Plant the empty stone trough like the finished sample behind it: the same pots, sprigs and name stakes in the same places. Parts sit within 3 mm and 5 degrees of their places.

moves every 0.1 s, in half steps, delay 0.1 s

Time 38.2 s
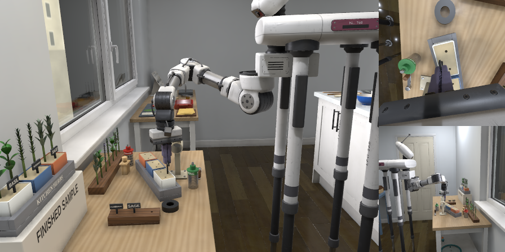C515 R477599520500600500409500460003e499520606

R500524500
R500518500
hold
hold
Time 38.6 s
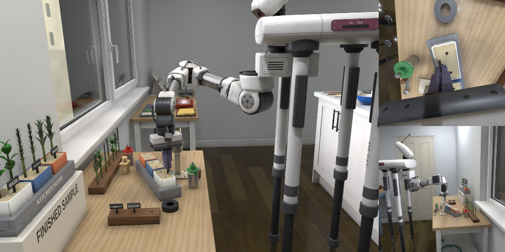C515 R477604520500600500409500460003e498523606

hold
R500500500500500500511
hold
hold
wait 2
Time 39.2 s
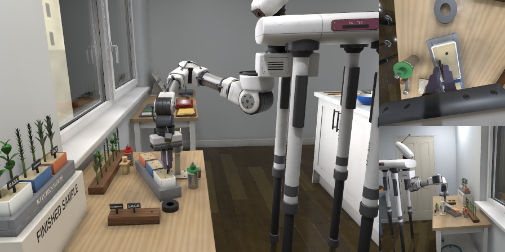C515 R477604520500600500409500460014e498523606

hold
hold
hold
hold
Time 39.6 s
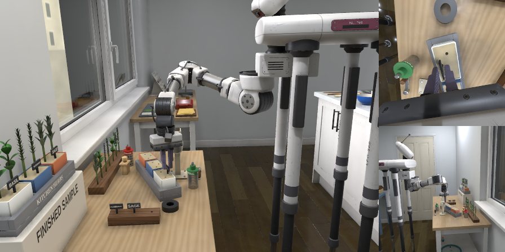C515 R477604520500600500409500460014e498523606

hold
hold
hold
R500492500
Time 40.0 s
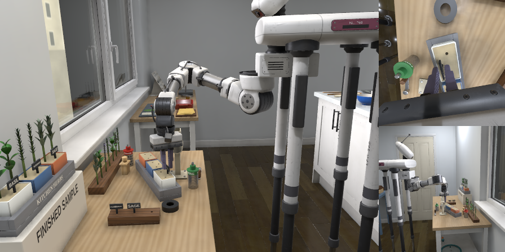C515 R477604520500600500409500460014e498523606

R500484500
R500476500
R500470498500498500510
R493470488500492500500
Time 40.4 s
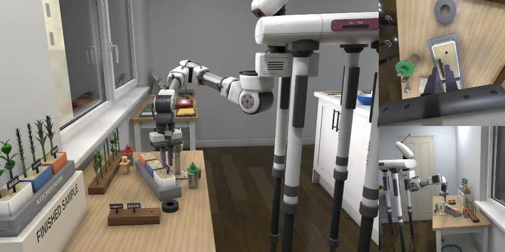C515 R477601520500600500409500460014e498522606

R485476473500482500500
R474488447500464500500e462502452
R462498424500448500500e447510430
R456506408500438500500e438524415
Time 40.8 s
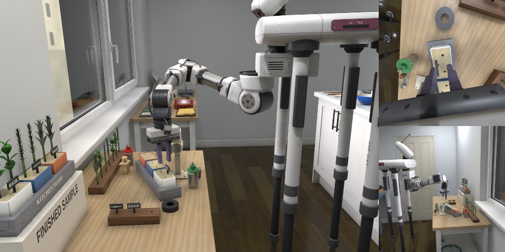C515 R474596515500600500415500447024e495521601

R455512402500434500500e440532409
R453518402500432502500e448528408
R453522402500432502500e453534402
R455524402500432500500e462534404
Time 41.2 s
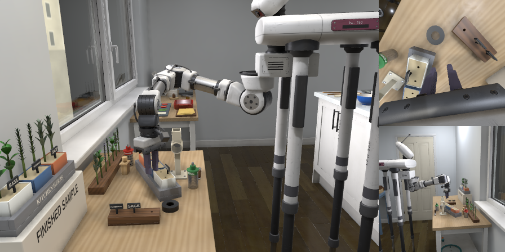C515 R464598495500600500448500414024e482526583

R458526404500436500500e470532407
R462526418498446502500e478528419
R471524437498458502500
R482520465498474502500
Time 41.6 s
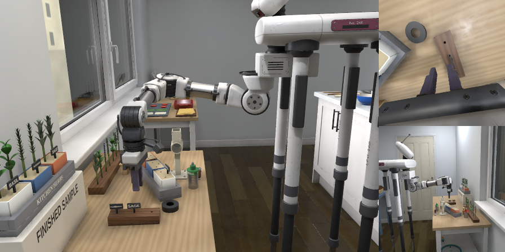C515 R456603475500600500491500400024e475533563

R493518484500488500500
R498510496
hold
hold
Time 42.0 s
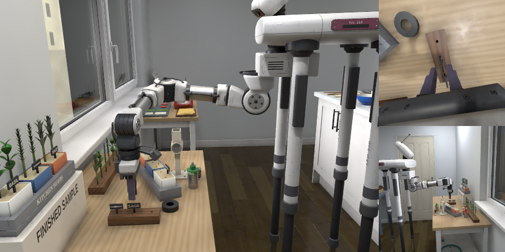C515 R453607470500600500503500400024e474536558

hold
hold
R500518500
R502534500
R502540500
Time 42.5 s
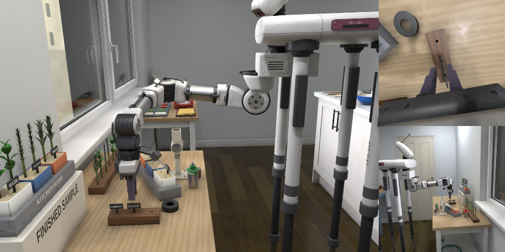C515 R453608470500600500503500400024e474537558

R500532500
R500520500
hold
hold
